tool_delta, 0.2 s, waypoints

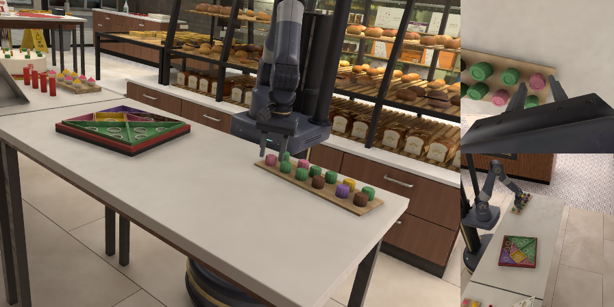R 166 408 1073, 0 100 1, -95 -1 30, 46. Base. Camera 1269, 4 36 93, 99 -11 0

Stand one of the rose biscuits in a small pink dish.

R500500500500500501481
